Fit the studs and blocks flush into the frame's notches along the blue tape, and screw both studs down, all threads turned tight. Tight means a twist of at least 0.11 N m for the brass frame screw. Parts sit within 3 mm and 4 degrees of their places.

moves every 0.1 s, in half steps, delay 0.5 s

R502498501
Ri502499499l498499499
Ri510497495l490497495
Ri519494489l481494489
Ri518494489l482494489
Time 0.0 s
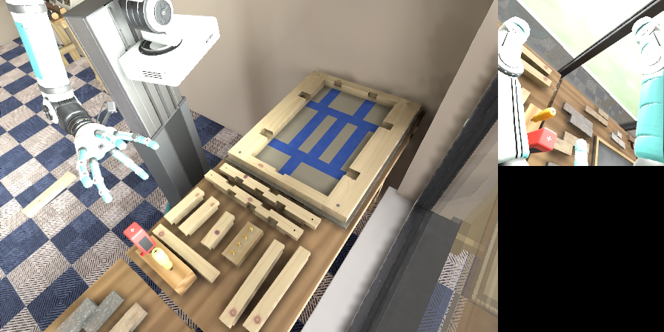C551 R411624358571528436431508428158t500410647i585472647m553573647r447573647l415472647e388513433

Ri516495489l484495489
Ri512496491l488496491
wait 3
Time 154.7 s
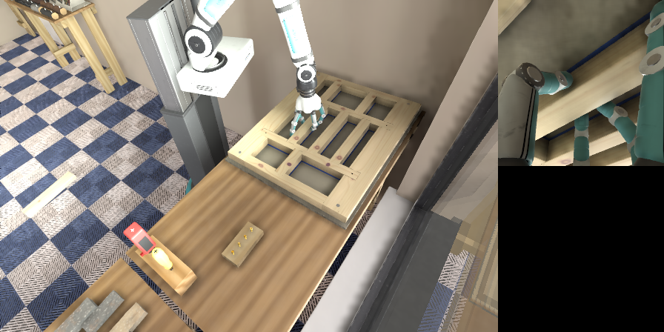C551 R541714479509599493577488437040t500471646i600468640m515522646r485523646l410471645e498557495

Rt500501500
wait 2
R498488499
R498474499t500501500i513496489m500499500r501499500l477492484
R496450499t500504500m498496500r503497500
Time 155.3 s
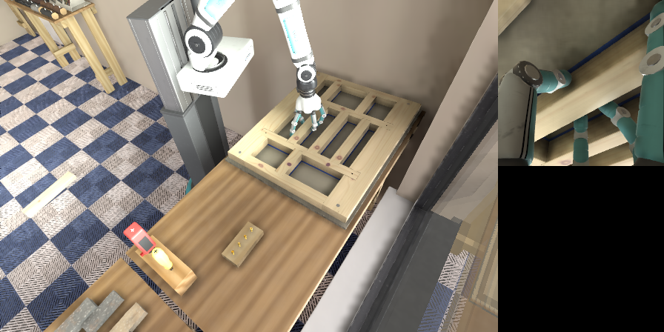C551 R541714479509599493577488437045t500469646i600468640m517525646r482525646l410471645e498558495

R494434493t500508500m496493500r505494500
R480436469499500497500t500510500m494492500r506492500
R465450438t500502500i501499499m499499500r501499500l498500498
R454468417496500494500t500509496i497501502m495493497r505493497l501501501
R451482409495502492500t500502500i500499500m499498500r501498500l499500500
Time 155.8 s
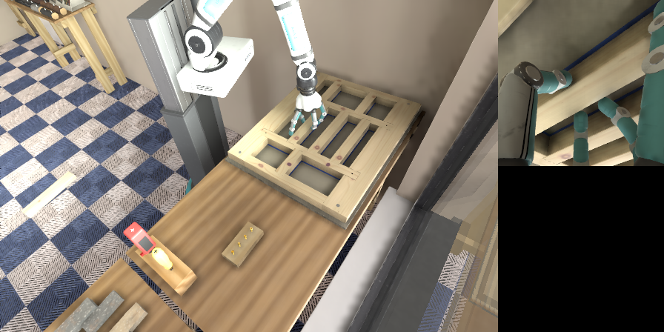C551 R541710479509599493577488437044t500470646i605466636m517524646r482525646l400467639e496556496

R447492408493502491500t500503501i501500499m498497501r502497501
R448494406490502492500r501498501
R448496406489502494500t500506497i499501501m496495497r503495497l502501502
R448500406491502497500t500501500i501500499m499499500r500499500l501500500
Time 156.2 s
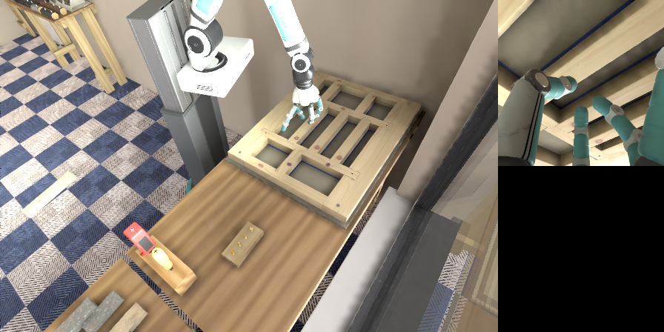C551 R536698470511599492576486437029t500478646i613463629m513518646r487519646l388464629e484548496

R446502405493502497500t500499501i503499497r500500501
R446502405492502499500
R448502406493502502500
R449502406496500505500i502499498l499500500
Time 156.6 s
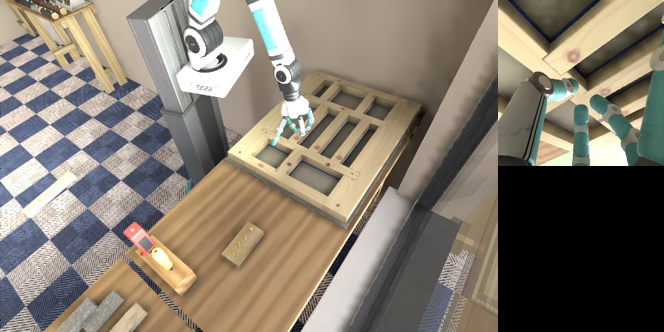C551 R526696450517598486574478437021t500482646i612464630m511515647r489515646l387463629e476546489

R448504406497502507500l500500501
R448504406499502508500l500500501
R449506406502502507500
R449506406505502508500
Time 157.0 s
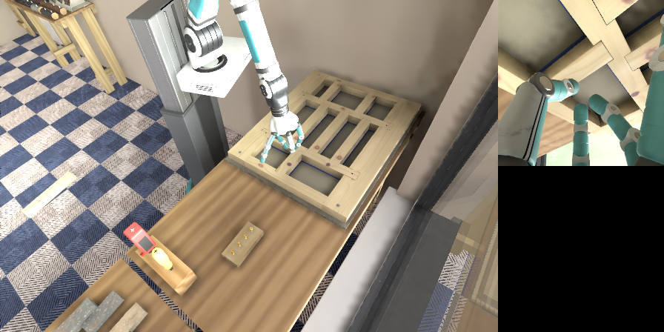C551 R516697432519596482573474437019t500483646i611464631m510514647r489515647l388464629e471547481

R449506406507502509500l499500499
R450508405509502510500
R449510406511500511500
R451512407514500509500
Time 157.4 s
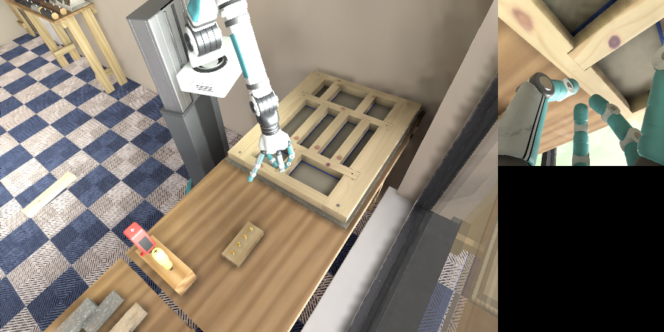C551 R504698409514597481574477437019t500482647i613463629m510514647r489515647l387463629e468551471

R451514407514502509500l498499498
R453516410512502507500
R457520422511500506500
R464522435507500505500
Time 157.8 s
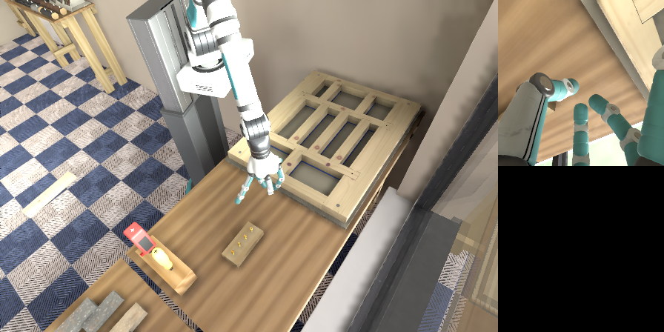C551 R493700388507599487574486435019t500482647i613463629m510514647r489515647l389464631e465558459

R476520457
R487516478
R495508492
R498502499
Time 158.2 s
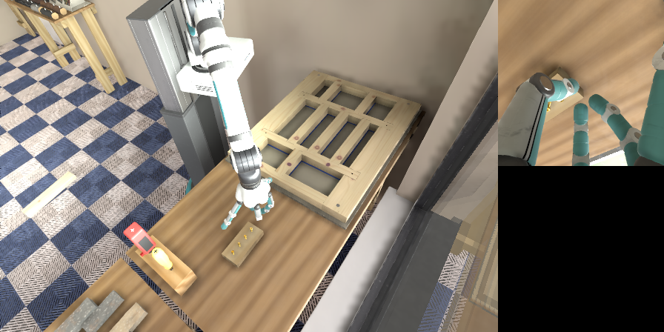C551 R484703371502600497575496433019t500482647i613463629m510514647r489515647l388464630e462571445

hold
hold
hold
hold
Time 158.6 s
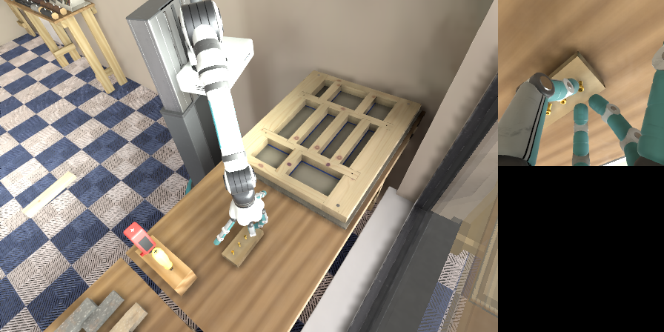C551 R478708360500600500575500433019t500482647i613463629m510514647r489515647l387463629e460581438

R500496504
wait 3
R499504504
R499510504
R499520504
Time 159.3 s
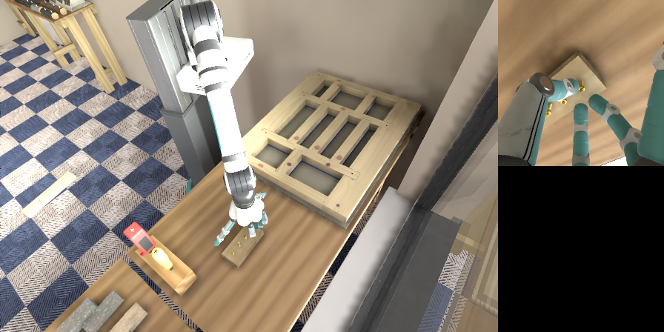C551 R478708360500600500575500433019t500482647i613463629m510514647r489515647l387463629e460581438

R499524502
R499522502
R499514502
hold
hold
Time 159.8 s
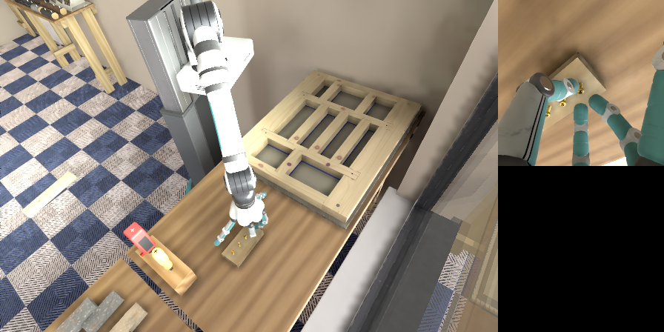C551 R478709361500600500575500433019t500482647i613463629m510514647r489515647l387463629e460582437

Rt500502500m499498500r501498500
Rt500505500m497496500r503496500
Rt500505500m497496500r503496500
Rt500505500m497495500r504495500
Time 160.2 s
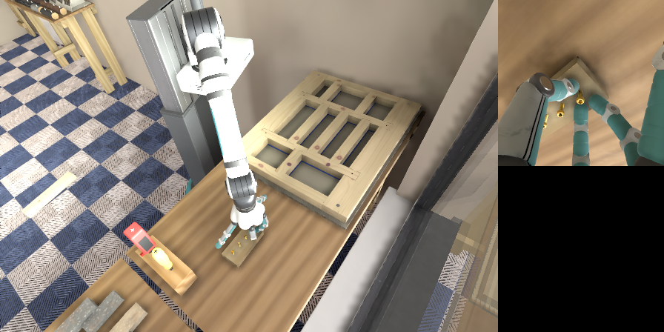C551 R478714361500600500575500433019t500482647i613463629m510514647r489515647l387463629e461585436

Rt500505500m497495500r504495500
Rt500505500m496495500r504495500
Rt500505500m495494501r505494501
Rt500505500m495494501r505494501
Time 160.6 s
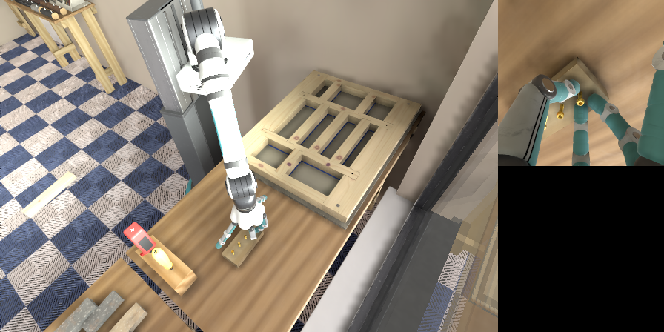C551 R478714361500600500575500433016t500484647i613463629m509513647r490513647l387463629e461585436

Rt500502498i499500501m498498497r502498497l501500501
Ri498501502l502501502
Ri497501502m500500496r500499496l503501502
Ri498501502l502501502
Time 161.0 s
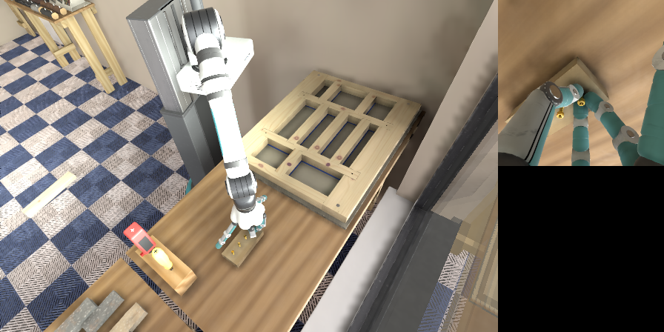C551 R478714361500600500575500433004t500491647i613463629m507508648r493508648l387463629e461585436

Ri498501502l502501502
R499496502i497501502l503501502
R499486502i498500501l502500501
R500470504i499500501l501500501
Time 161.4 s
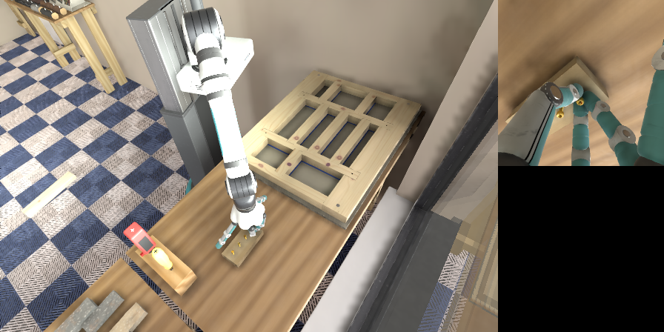C551 R478714361500600500575500433001t500491647i612464630m505506647r495506648l388464630e461585436

R512452513
R531442526
R555450546502502501500i500500499l500500499
R578464561
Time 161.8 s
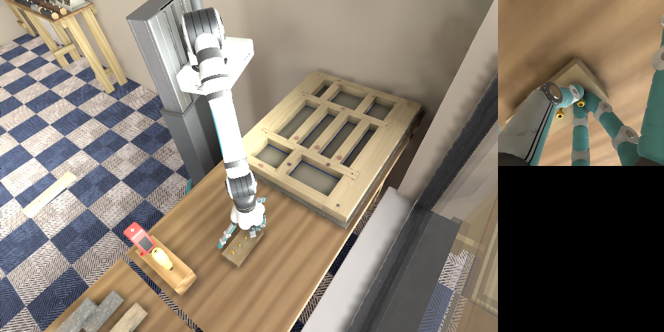C551 R478714361500600500575500433001t500491646i609465632m506507647r495507647l391465633e461585436

R587476569500502500500
R587482571500504500500
R587486571501504498500
R587488569501504498500
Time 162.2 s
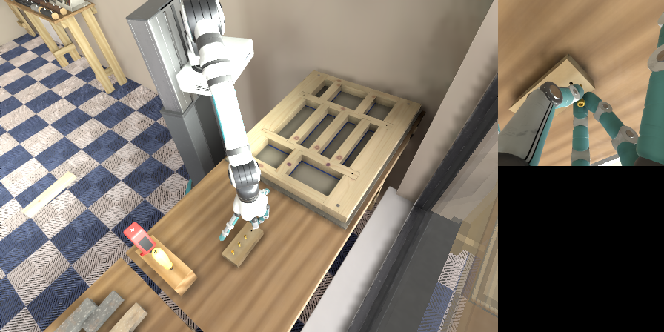C551 R482704364500600500574500433001t500491646i609465633m506507647r494507647l391464633e462578440

R587488569
R587490571500504500500
R587492571
R589492570501504498500
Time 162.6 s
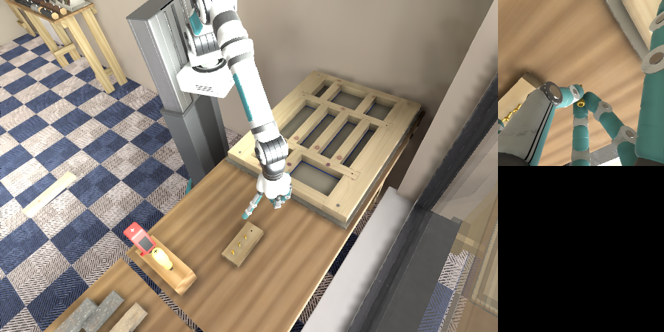C551 R501700378499600500573500431001t500491646i605466636m506507647r494507647l395466636e470571448

R589494570
R587496571501504498500
R587496571
R587498569500504500500
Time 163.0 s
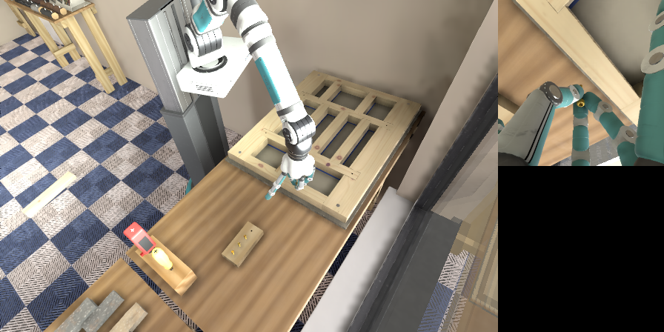C551 R518698391500600500571500430001t500491646i605466636m506507647r494507647l395466636e479567456

R587498569
R587498569503504499500
R587498569501504498500
R586500568
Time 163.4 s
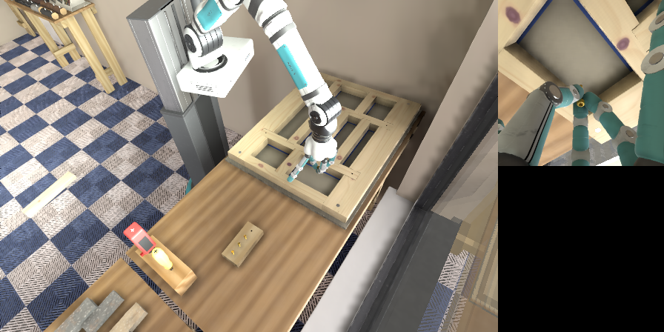C551 R540697408500600500569500427001t500491646i605466636m506507647r494507647l395466636e487566463

R586498568501502498500
R587498569501504498500
R587500569500504500500
R587502569500504500500
